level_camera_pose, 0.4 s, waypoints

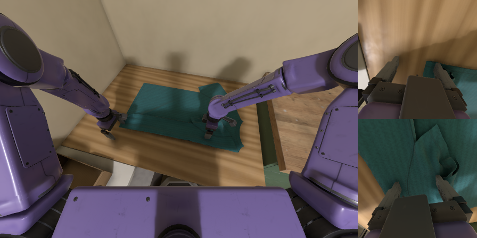R 163 588 307, 1 100 3, 25 -3 97, 94. L -339 587 299, -1 100 -4, 24 4 97, 94. Base. Head 0 58. Camera 607, 0 85 53, 100 0 0
R541647327501600503525497597094 L415647325499600496524504597094 B500500500 E500500

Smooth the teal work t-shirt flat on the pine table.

R541647327501600504525496597094 L415647324499600496525504597094
